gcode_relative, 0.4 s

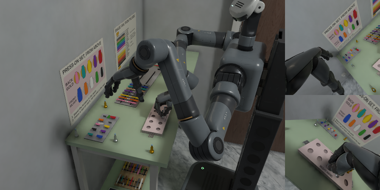R 350 182 47, 3 2 -100, 96 29 4, 3, tips 16 36 123, 24 54 125, 6 57 124, -14 43 56. L 381 471 315, 0 0 -100, -100 0 0, 96, tips 17 13 122, 29 -106 123, 6 -107 125, -18 -107 121. Base. Camera -5 1107 790, 38 -75 -54, -89 -45 0

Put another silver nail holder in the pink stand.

T1 G91 G1 X0.7 Y-0.5 Z-6.5 A0.0 B0.0 C0.0 S0.0
T1 M100 (thumb) -0.1 1.1 -0.8
